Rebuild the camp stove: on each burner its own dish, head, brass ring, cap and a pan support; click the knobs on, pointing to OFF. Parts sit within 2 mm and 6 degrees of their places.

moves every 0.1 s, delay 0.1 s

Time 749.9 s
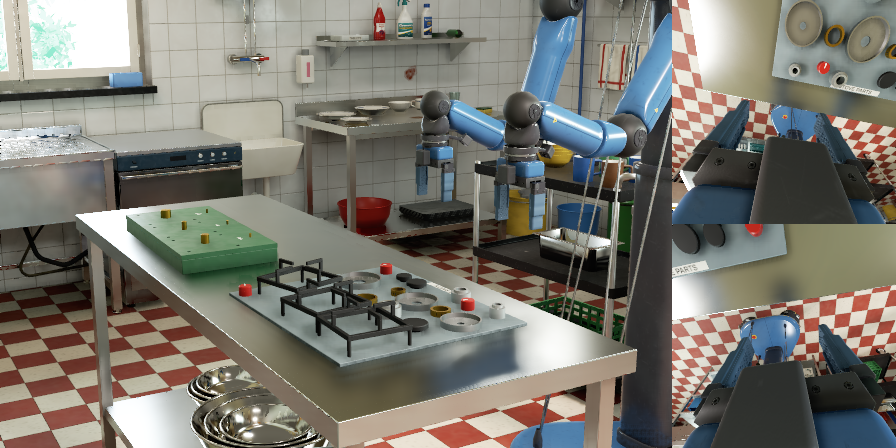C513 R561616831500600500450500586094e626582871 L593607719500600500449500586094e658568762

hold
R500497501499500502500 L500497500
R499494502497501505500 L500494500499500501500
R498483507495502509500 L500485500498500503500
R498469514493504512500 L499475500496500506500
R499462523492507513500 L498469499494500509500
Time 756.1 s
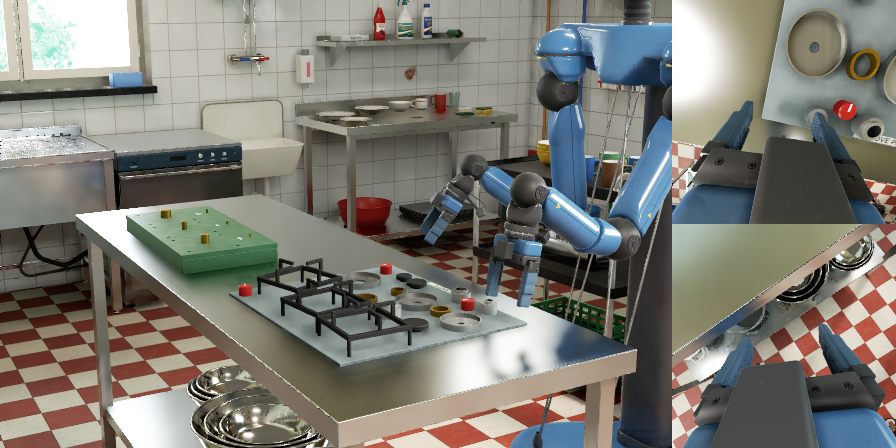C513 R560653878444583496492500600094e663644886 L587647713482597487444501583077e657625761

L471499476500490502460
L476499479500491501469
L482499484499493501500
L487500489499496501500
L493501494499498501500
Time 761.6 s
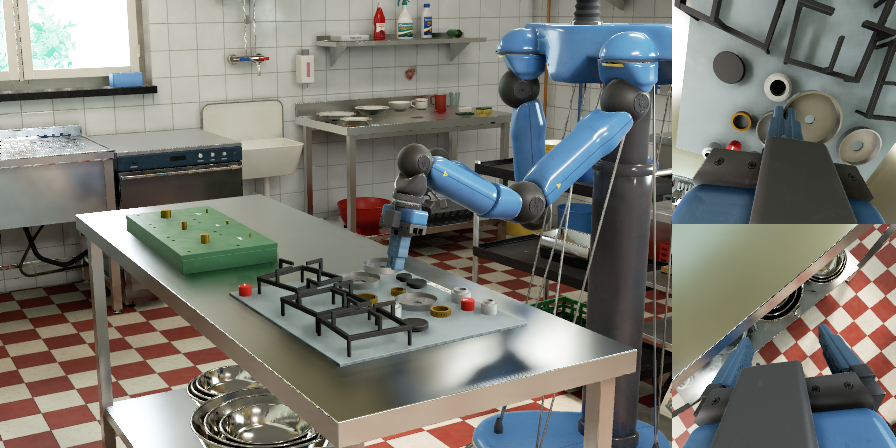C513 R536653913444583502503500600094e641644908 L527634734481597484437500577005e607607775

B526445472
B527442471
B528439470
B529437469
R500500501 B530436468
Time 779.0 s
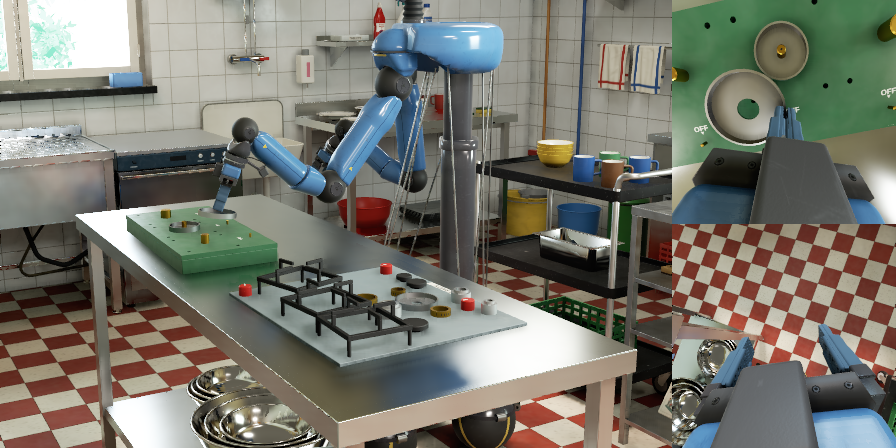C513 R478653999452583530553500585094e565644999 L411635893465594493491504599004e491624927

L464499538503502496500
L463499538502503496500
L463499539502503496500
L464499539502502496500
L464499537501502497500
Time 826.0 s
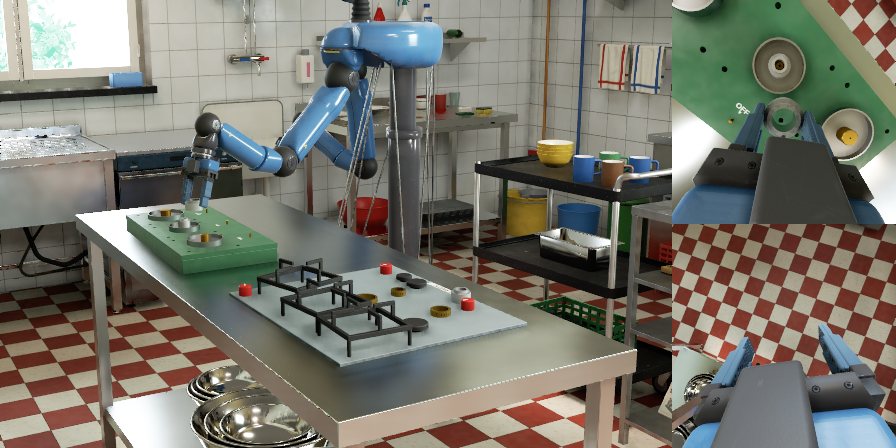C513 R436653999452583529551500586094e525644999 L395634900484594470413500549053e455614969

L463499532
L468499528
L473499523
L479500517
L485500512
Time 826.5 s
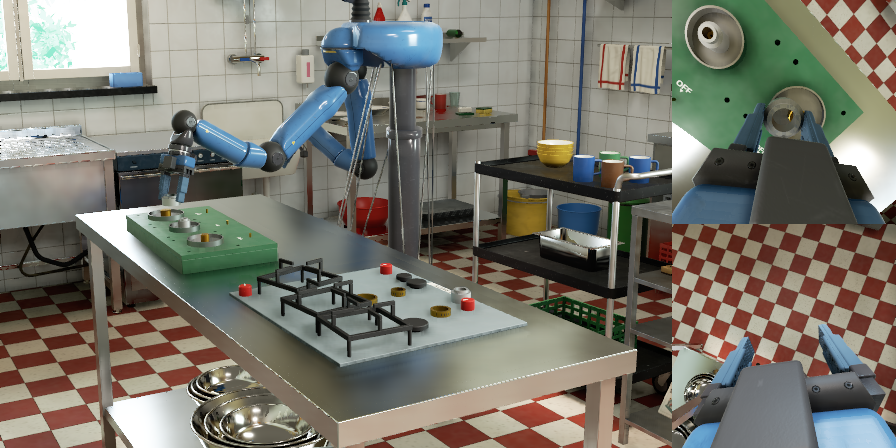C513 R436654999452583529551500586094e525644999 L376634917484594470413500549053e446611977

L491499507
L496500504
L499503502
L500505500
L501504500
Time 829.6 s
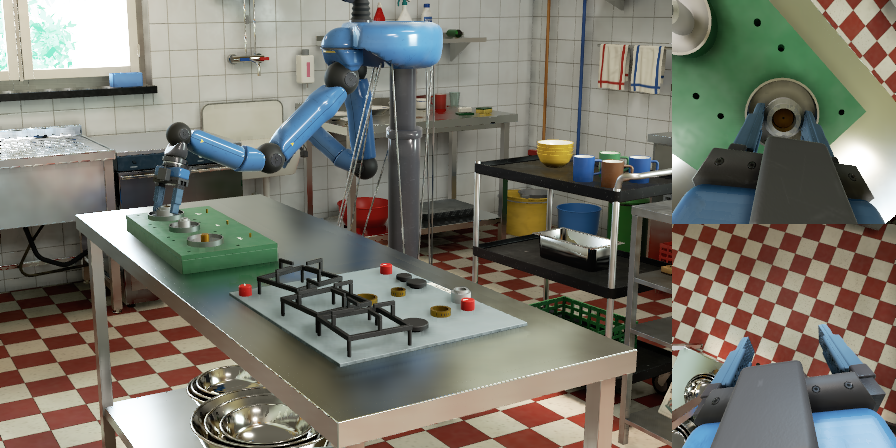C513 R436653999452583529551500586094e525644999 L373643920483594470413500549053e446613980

L500500500500500500512
hold
hold
hold
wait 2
L501499500
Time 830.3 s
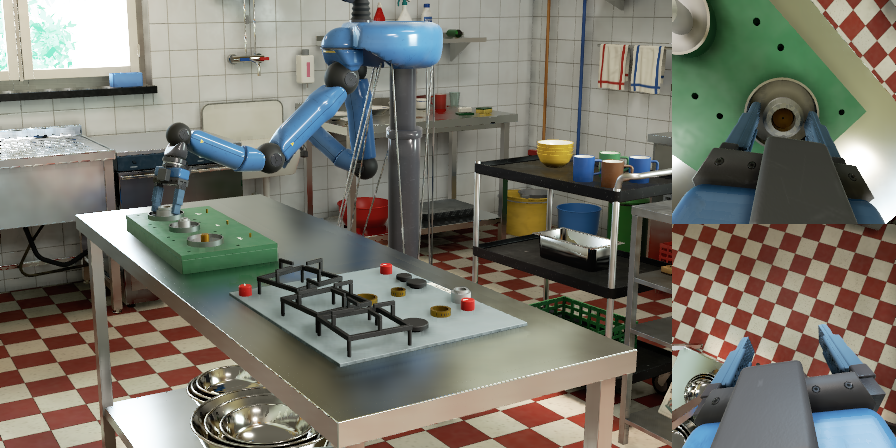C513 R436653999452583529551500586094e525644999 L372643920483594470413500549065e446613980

L501496500
L500491500
L500484500
L500479500
L500482500
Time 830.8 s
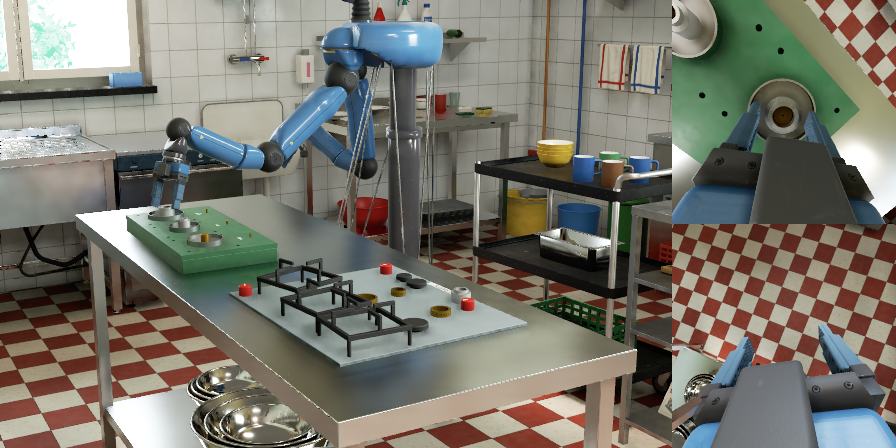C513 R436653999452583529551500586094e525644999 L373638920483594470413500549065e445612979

L500488500
hold
hold
L500500500
hold
hold
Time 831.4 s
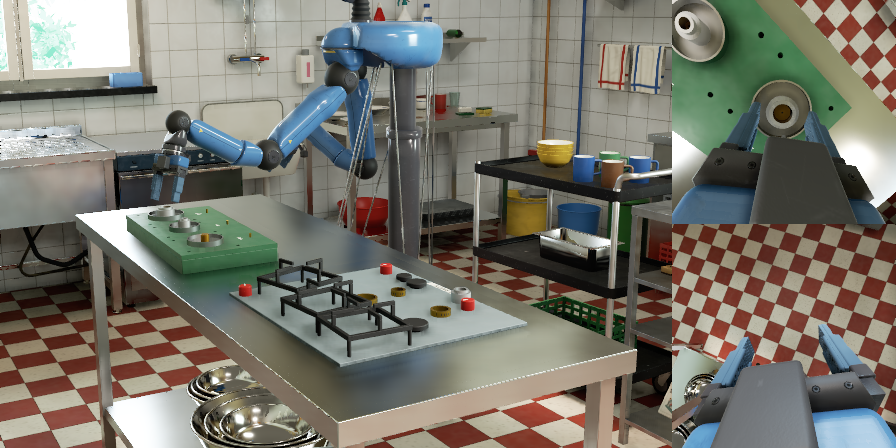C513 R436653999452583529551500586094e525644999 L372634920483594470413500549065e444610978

B499501500
B497505500
B494510500
B491514500
B488518500
B485522500
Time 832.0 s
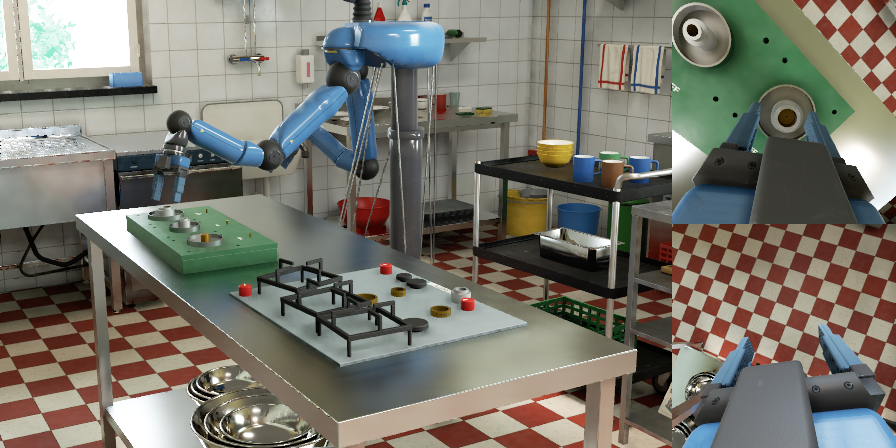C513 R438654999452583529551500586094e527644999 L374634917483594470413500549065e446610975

B483525499
B482528499
B480531500
B478533500
B476536500
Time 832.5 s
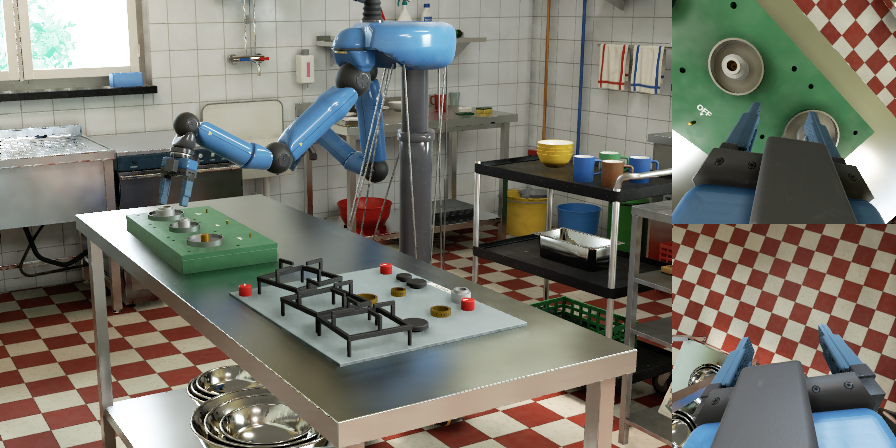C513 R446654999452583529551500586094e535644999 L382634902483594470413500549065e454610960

B475538499
B474540499
B473541499
B472543500
B471544500
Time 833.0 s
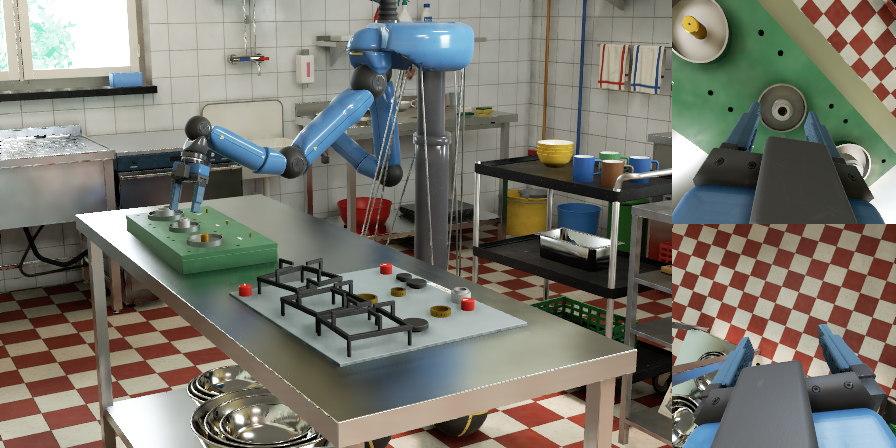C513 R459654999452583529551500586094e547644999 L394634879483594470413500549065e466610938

B471544500
B471543499
B472543499
B472543499
B473542500
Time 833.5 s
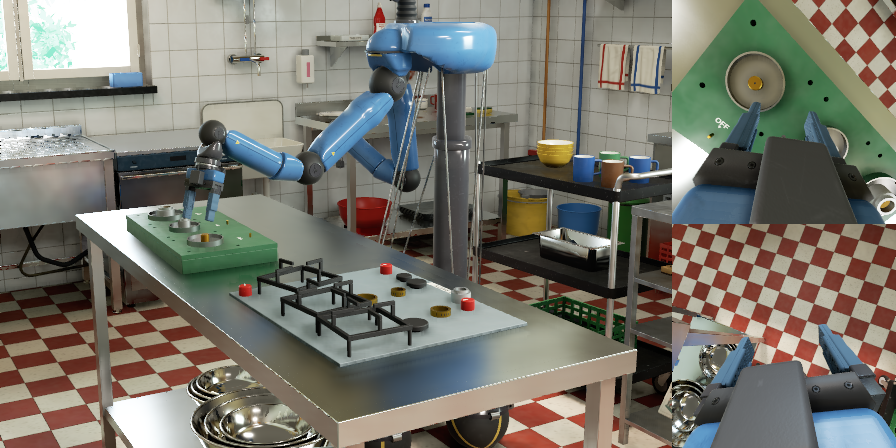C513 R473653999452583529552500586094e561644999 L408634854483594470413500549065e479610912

B474540500
B475538500
B476535499
B478533499
B480531500
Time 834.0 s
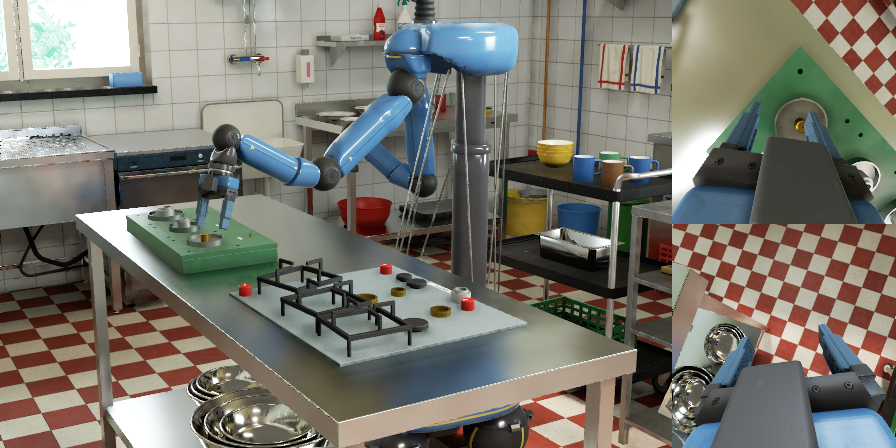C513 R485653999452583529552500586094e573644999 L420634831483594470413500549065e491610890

B482528500
B484524500
B486521500
B489518500
B491514499
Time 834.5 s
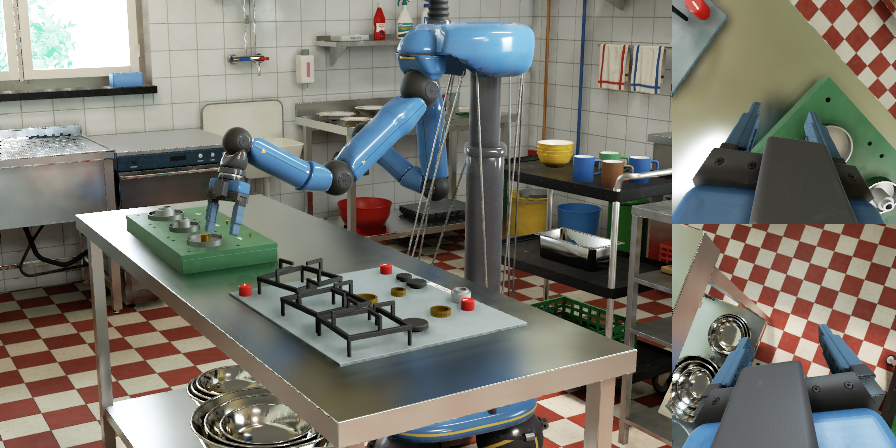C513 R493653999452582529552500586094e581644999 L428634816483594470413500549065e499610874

B494509500
B496505500
hold
hold
hold
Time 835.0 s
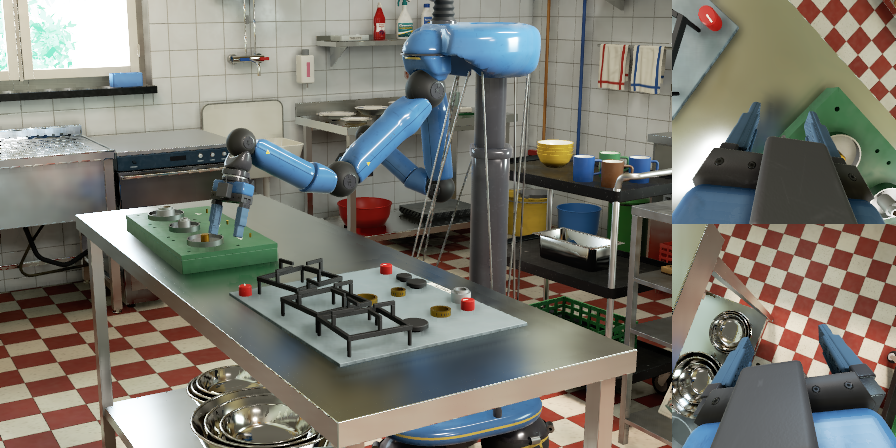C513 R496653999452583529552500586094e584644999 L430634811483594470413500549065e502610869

hold
hold
L504500498500500500490
L508500496
L518499492
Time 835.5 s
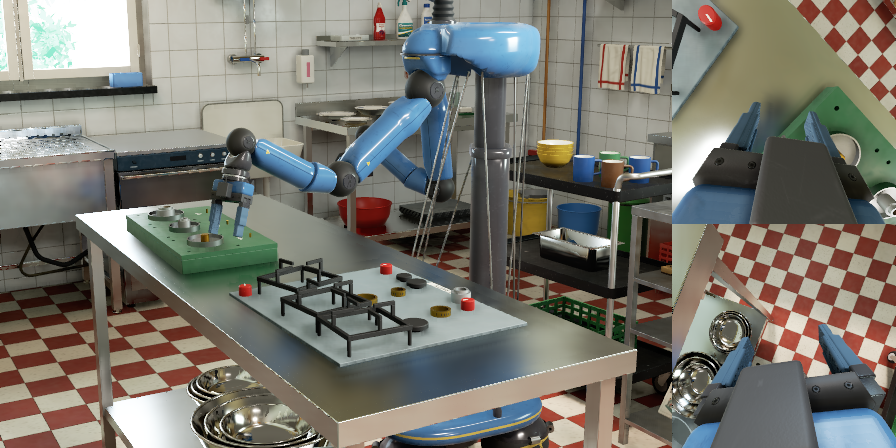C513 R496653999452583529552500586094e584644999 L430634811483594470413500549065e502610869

L530499487500501500500
L541500482
L547500479500501500500
L550500477500501500500
L550500477
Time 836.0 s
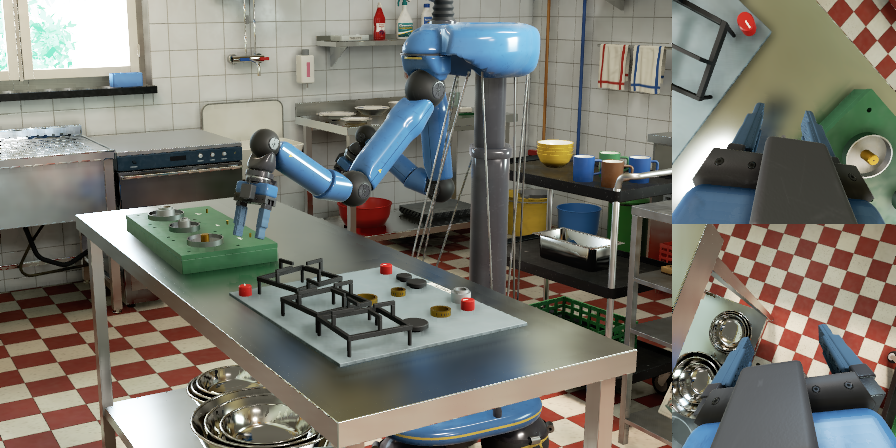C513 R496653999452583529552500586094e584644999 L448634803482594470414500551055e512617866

L550500477500501499500
L550500478
L550500477500501500500
L551500477
L551500477500501500500
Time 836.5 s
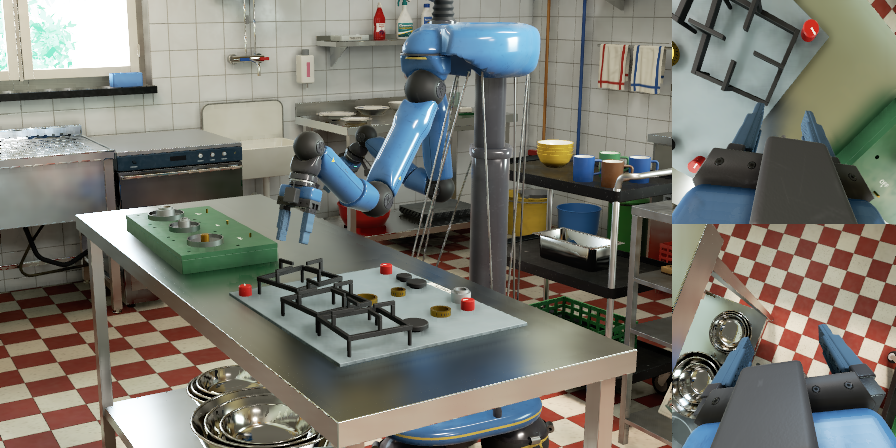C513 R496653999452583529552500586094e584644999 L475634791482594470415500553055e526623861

L550500477500502499500
L550500478
L550499478500501500500
L550499477500501500500
L550500477500501500500
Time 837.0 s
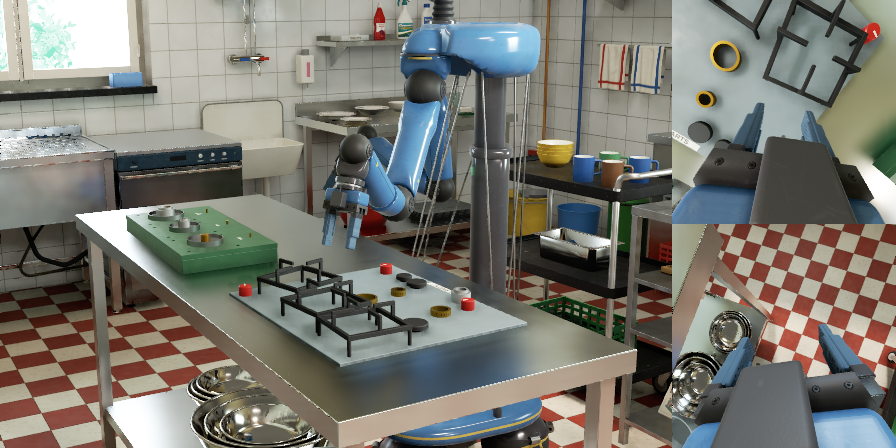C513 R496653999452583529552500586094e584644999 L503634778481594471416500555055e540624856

L550500477500501500500
L550500477
L550499477500501500500
L550499478
L550500478500501499500
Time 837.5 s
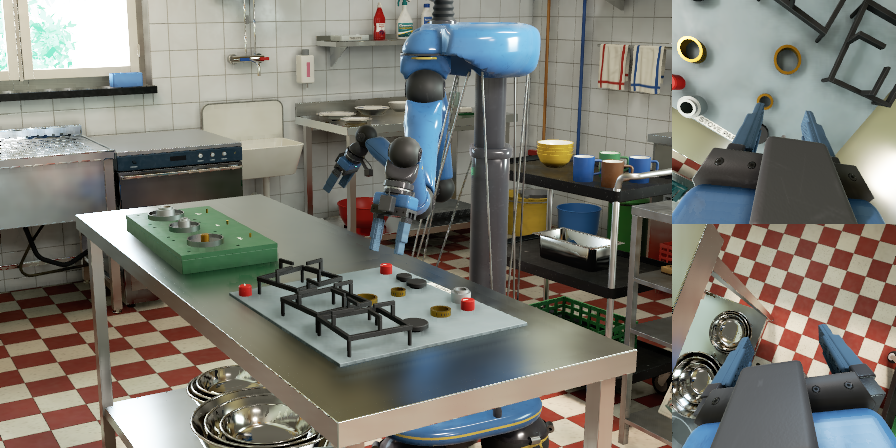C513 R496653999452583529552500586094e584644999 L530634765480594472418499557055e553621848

L550500477499501499500
L550500477499501500500
L549502478500501500500
L542508482500501500500
L534516485
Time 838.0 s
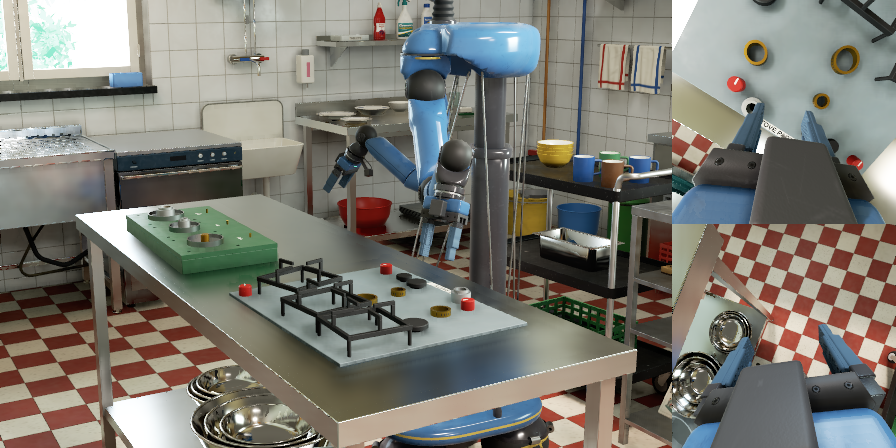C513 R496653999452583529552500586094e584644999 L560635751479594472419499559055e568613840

L522523490
L510525495
L503519499
L501510500
hold
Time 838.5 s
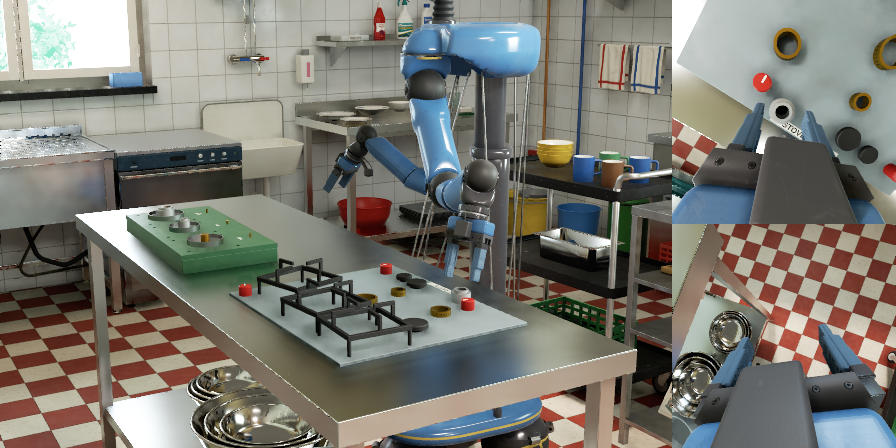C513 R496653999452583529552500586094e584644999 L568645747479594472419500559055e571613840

L500501500
hold
hold
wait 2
L499504500
L499509499
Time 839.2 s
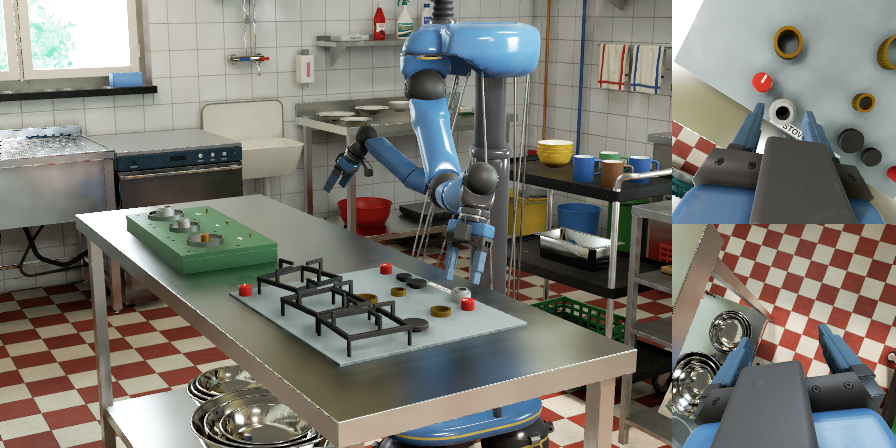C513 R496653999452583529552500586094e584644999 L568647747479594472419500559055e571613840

L499513499
L500515500
L500513500
L500510500
L500506500
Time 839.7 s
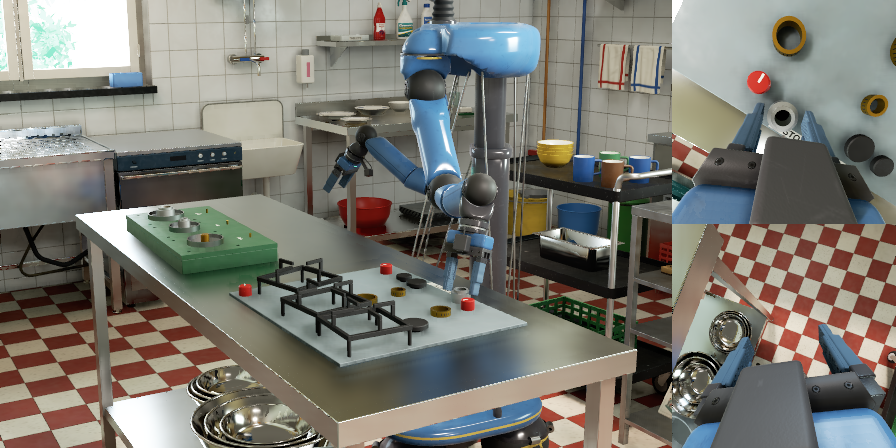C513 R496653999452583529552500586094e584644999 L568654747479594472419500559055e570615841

L500503500
L500501500
hold
L500500500500501500460
L500499500500501500460
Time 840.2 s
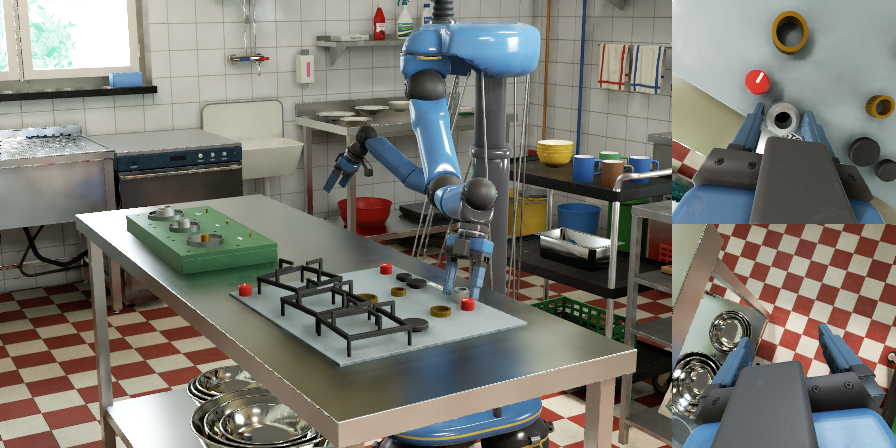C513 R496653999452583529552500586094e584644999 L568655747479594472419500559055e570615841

L501499500500500500460
hold
L500500500500500500460
L500500500500500500490
L500499500500500500490
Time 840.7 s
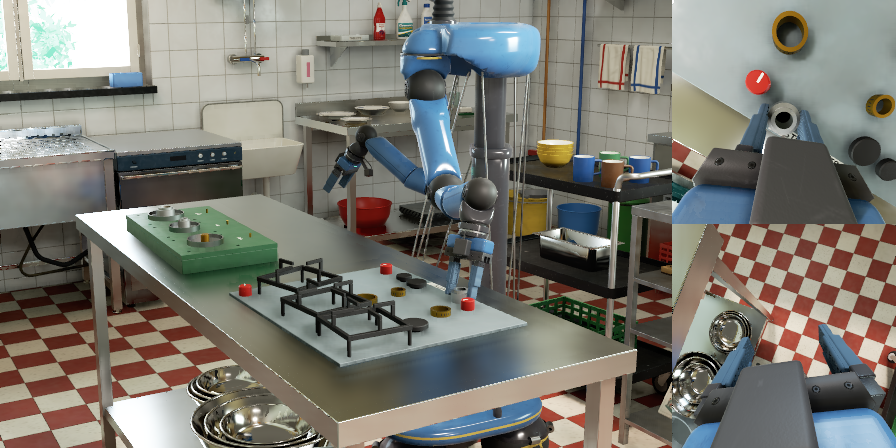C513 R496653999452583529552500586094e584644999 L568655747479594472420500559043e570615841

L499494500500500500490
L497487502
L491474506
L483463510
L473461516500499500500
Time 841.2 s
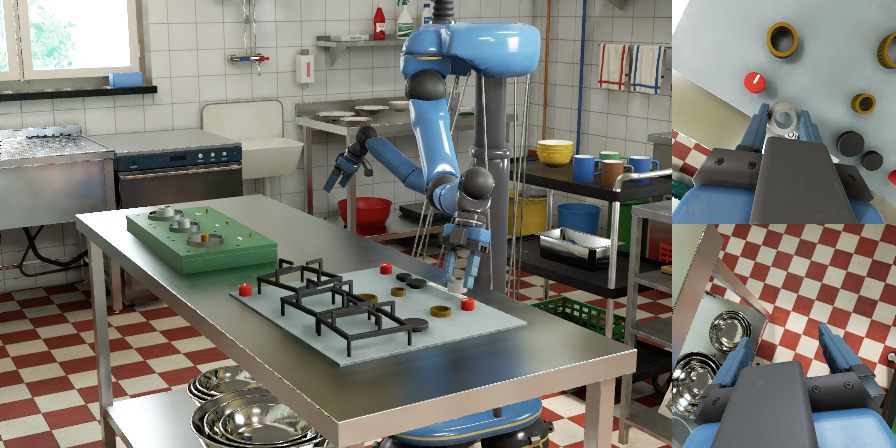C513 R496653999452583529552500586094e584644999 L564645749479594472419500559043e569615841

L465467521
L459479525501499500500
L455490526500499500500
L453497528
L453499528500499501500
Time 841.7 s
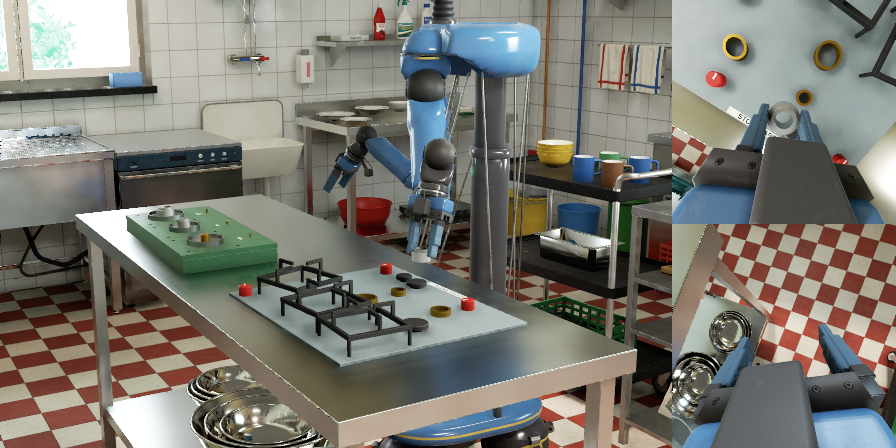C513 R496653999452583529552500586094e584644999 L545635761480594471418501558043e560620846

L453500527499499501500
L453500527
L453499528499499501500
L454499528
L454500527500499501500
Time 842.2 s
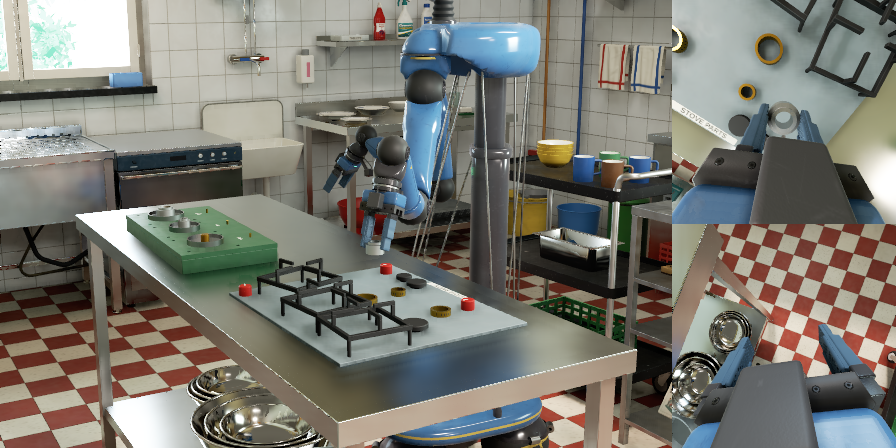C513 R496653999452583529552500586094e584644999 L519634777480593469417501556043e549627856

L453500527
L453500528500499500500
L454500528500499501500
L454499527500499501500
L454499527
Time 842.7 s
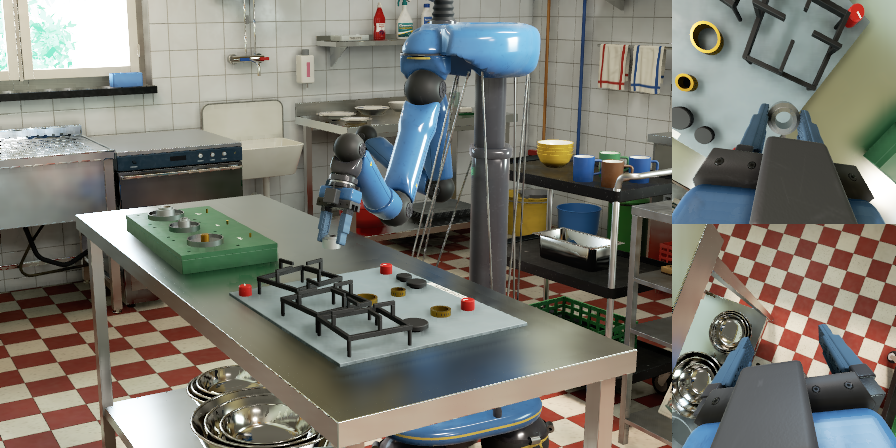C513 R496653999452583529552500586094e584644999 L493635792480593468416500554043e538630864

L454499528501499501500
L454499528
L454499528501499500500
L453500528
L454500528501499500500
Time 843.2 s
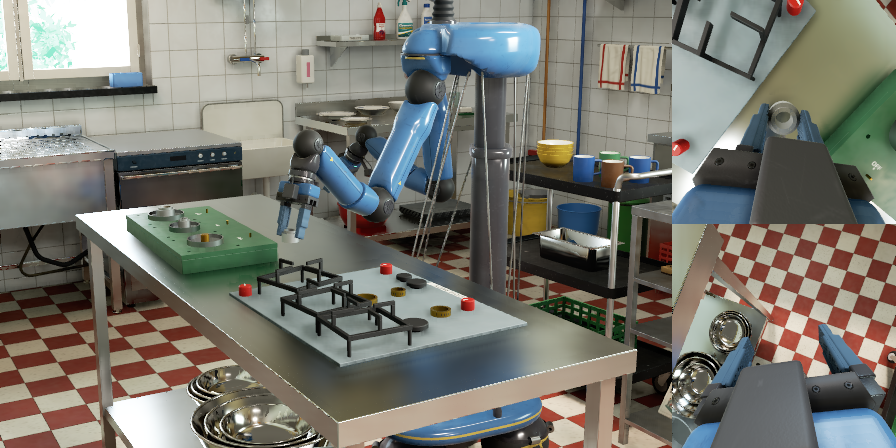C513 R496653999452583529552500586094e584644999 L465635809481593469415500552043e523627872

L454499528501499500500
L454499528501499499500
L454499527
L454500527501499500500
L454500528
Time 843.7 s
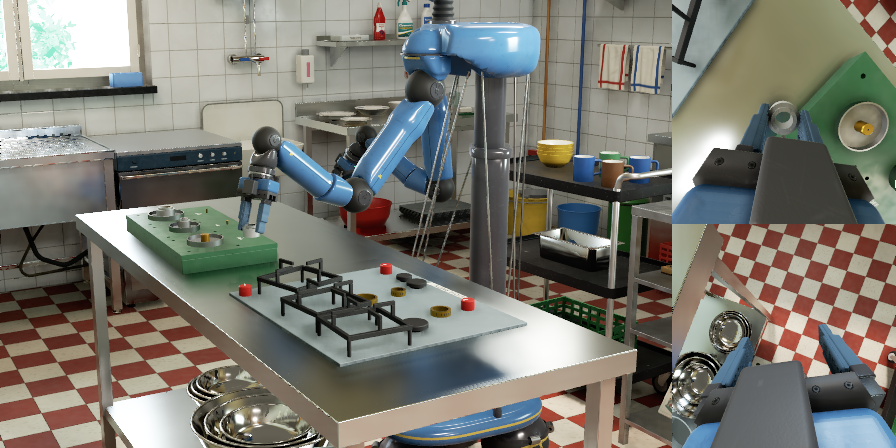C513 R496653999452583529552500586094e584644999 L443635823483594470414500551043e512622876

L455499528500499500500
L457499527
L461499523
L467499519500499501500
L475499515
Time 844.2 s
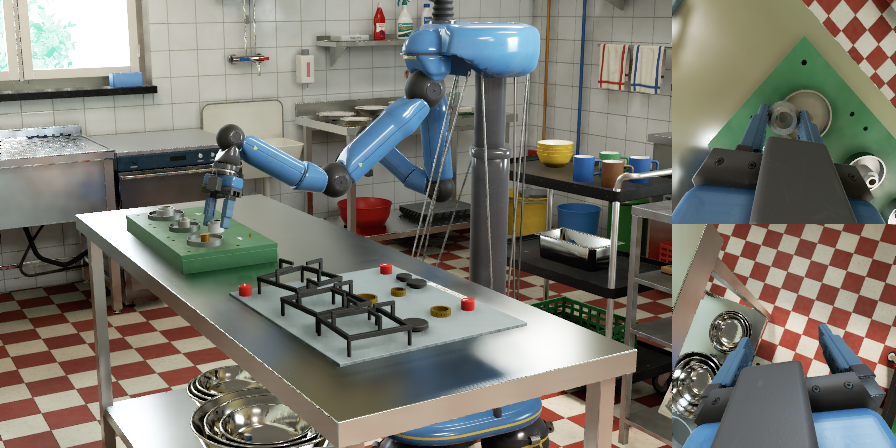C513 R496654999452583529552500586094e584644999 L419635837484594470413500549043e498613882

L482499511
L489499507
L495500504
L499501501
L500503500
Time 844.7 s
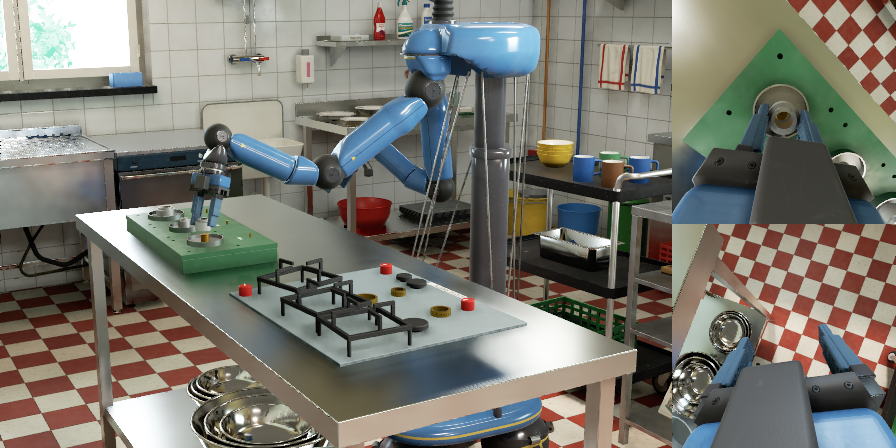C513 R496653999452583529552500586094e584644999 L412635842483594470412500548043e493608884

hold
L500501499
hold
hold
hold
L502502501
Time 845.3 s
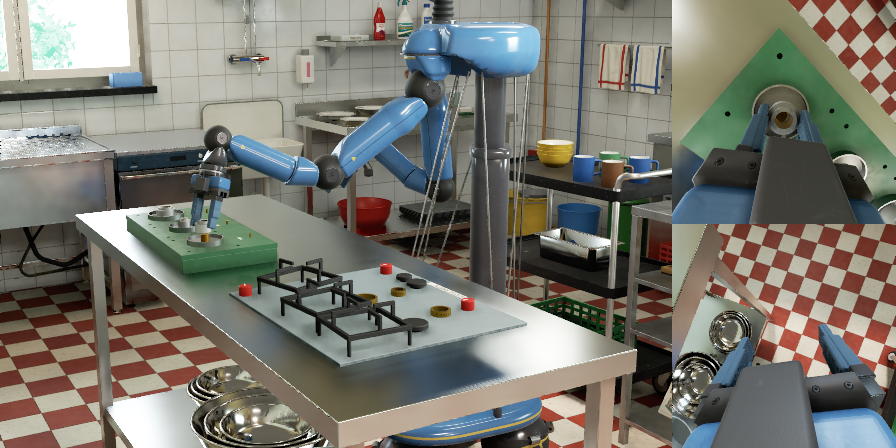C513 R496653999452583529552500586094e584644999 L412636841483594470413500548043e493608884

L502504501
L501505500
L501505500
L501507500
L501508500
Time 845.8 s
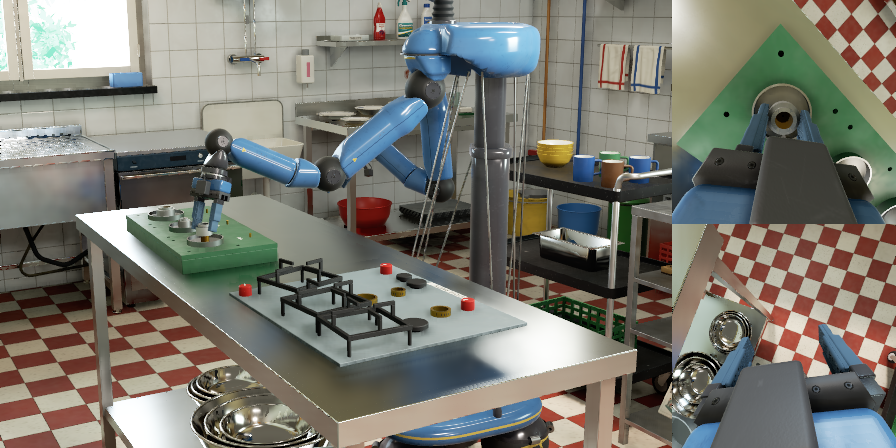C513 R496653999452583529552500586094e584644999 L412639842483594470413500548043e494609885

L500509500
L500508500
L500506500
L500504500
hold
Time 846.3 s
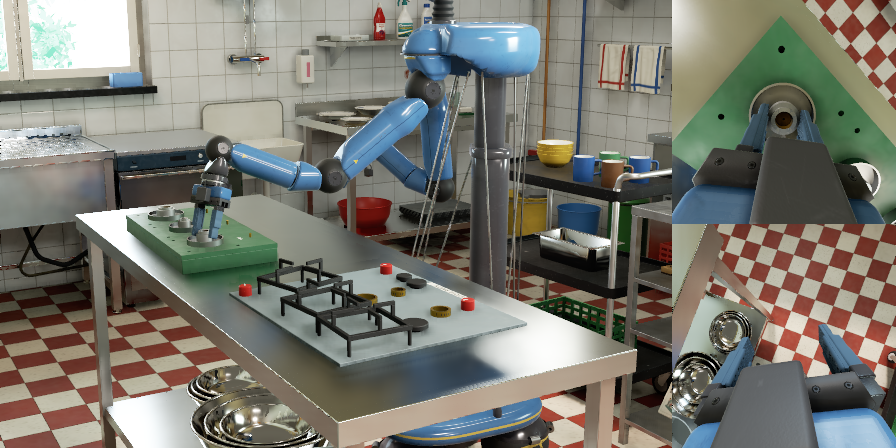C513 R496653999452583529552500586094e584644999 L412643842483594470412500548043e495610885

hold
L500500500500500500512
hold
hold
hold
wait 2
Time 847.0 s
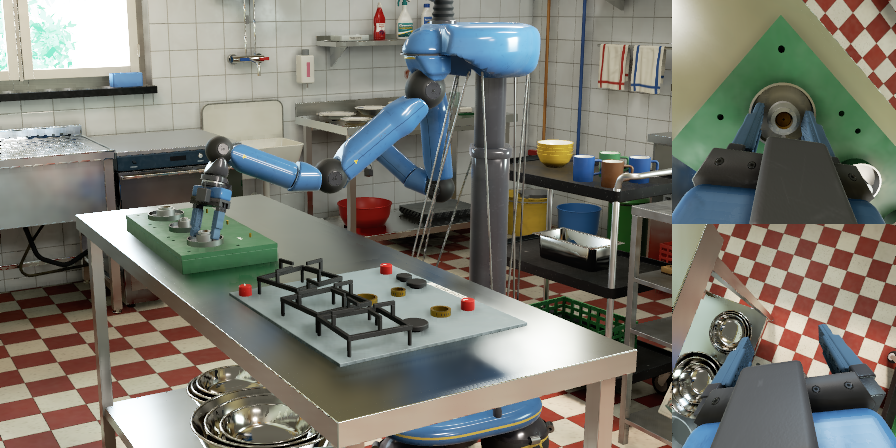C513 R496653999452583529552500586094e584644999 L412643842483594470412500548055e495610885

L501498500
L501493500
L501488500
L501481499
L503478498500501500490
L511484493500503500500
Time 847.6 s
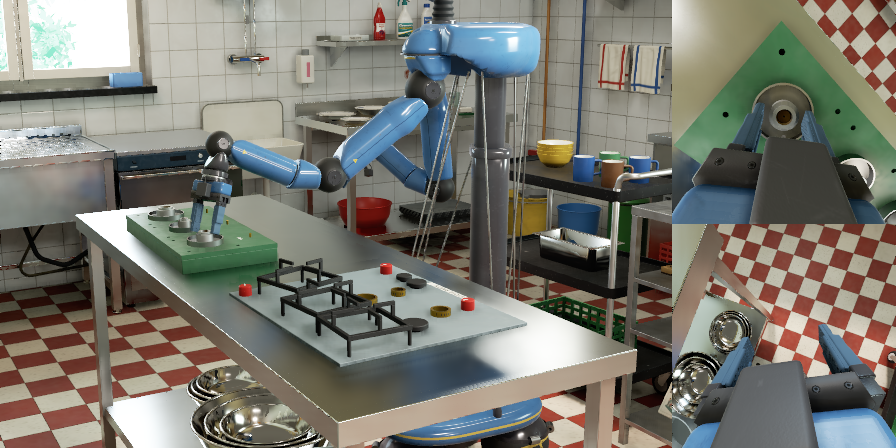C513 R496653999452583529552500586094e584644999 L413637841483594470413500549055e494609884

L520494487500505500500
L530499480500507500500
L539500474500509499500
L544500471500510499500
L545500470500511500500
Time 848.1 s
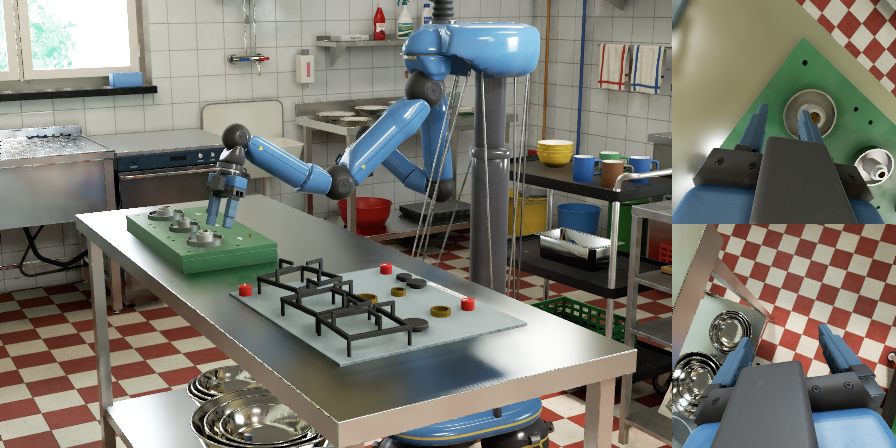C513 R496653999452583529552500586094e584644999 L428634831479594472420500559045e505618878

L545500470500511500500
L545500470500511500500
L545499470500511500500
L545499470499511500500
L545500470498511501500
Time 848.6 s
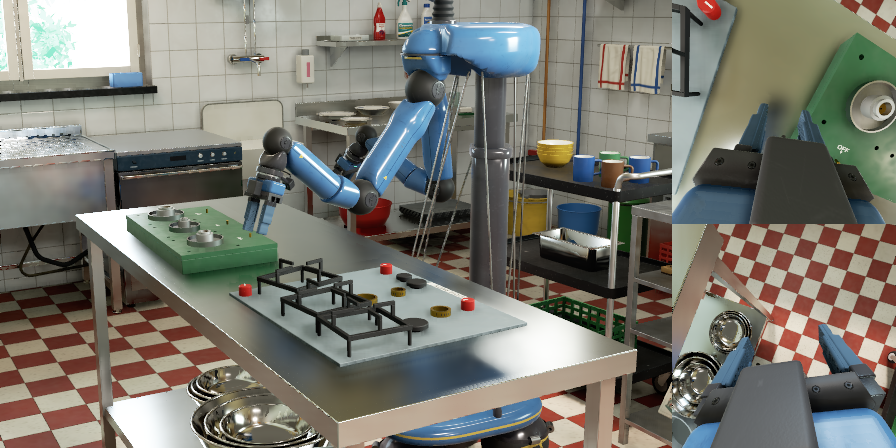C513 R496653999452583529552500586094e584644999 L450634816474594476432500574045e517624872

L545500470498511501500
L545500470498511501500
L545499469497511500500
L545500469496511500500
L545500470497511500500
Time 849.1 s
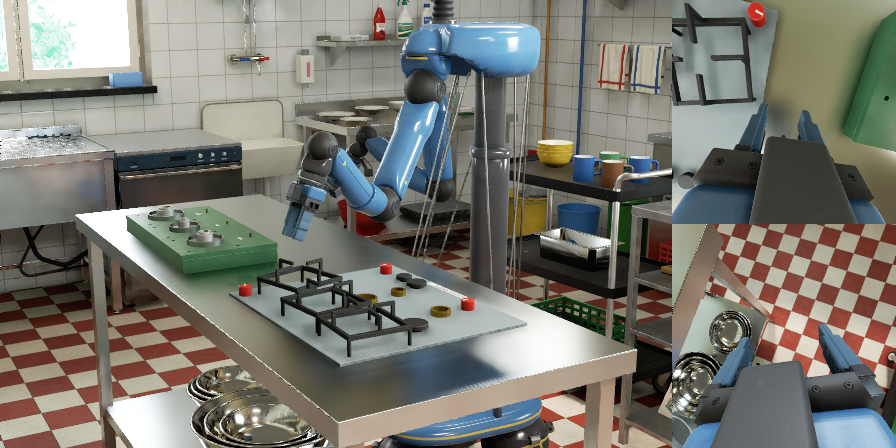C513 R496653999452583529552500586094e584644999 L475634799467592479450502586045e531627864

L545500470497511499500
L545499470497511499500
L545500470498511498500
L546500470498511498500
L546500470499511498500
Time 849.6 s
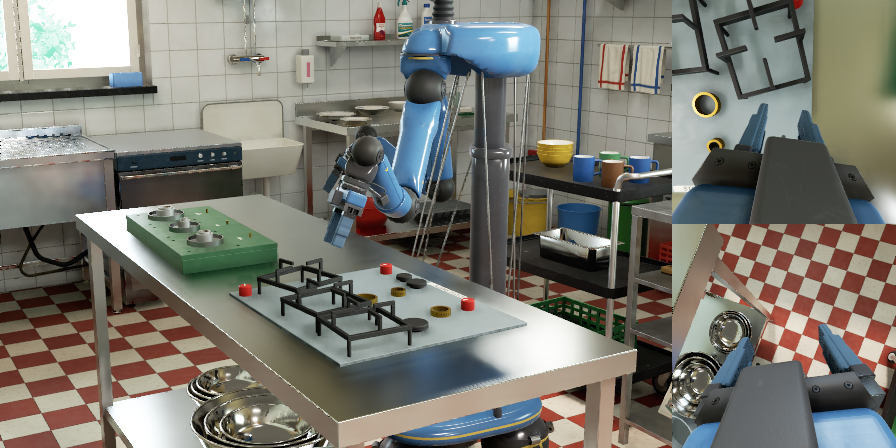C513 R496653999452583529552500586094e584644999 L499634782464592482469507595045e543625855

L546500471499510498500
L546502471499510497500
L544506472500511497500
L539515476502509498500
L531525481504507499500
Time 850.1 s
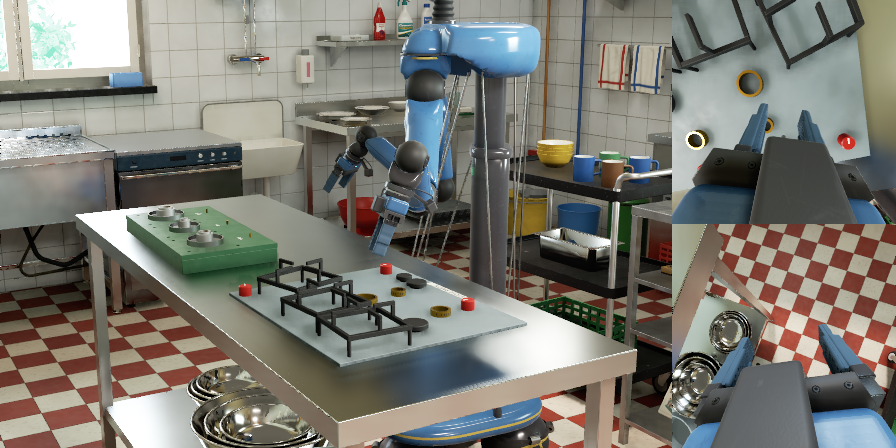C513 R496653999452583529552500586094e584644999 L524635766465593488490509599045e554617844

L520530488505505499500
L510529495505502499500
L503521499503500499500
L500510500501500499500
L500503501
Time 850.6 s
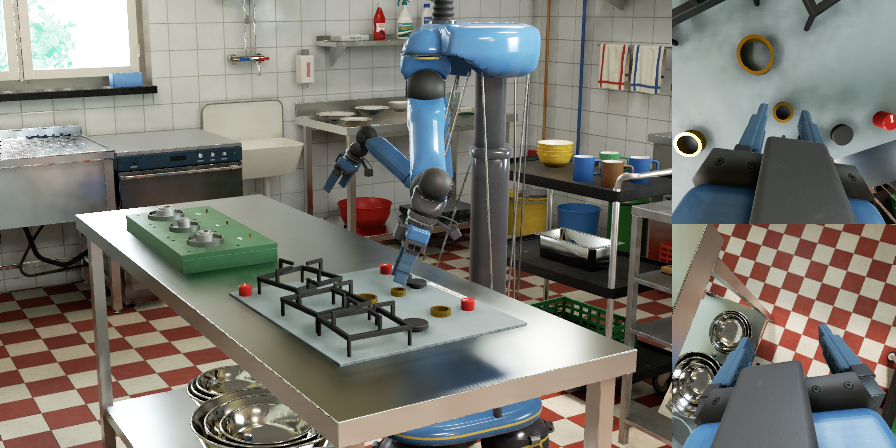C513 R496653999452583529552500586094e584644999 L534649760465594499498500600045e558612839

hold
hold
hold
hold
L500503500
L500506500
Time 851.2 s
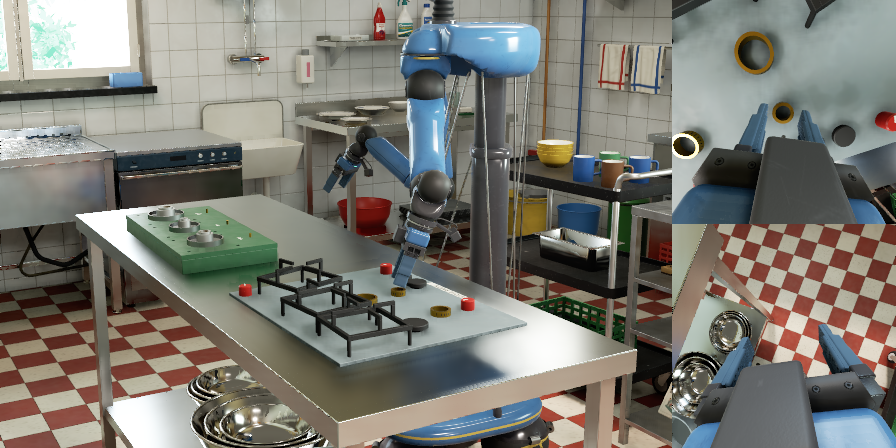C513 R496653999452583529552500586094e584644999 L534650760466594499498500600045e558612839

L500509500
L500510500
L500509501
L500507500
L500504500
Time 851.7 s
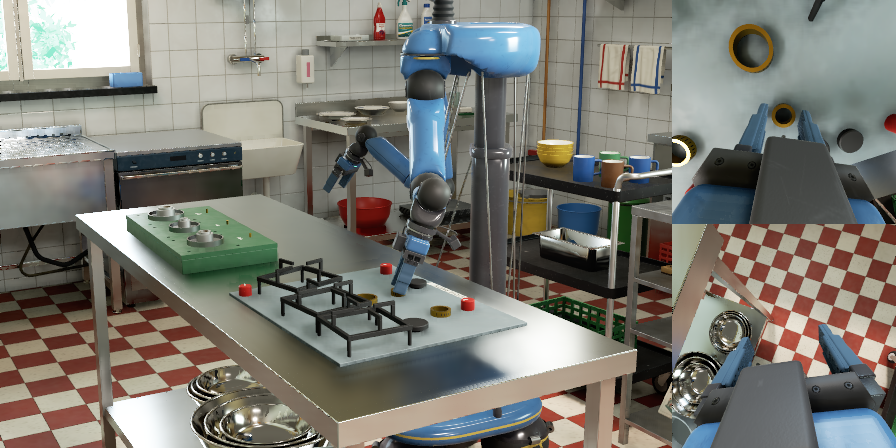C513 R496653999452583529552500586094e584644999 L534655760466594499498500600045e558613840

L500502500
hold
L500500500500500500460
L500500500500500500460
L500500500500500500460
hold
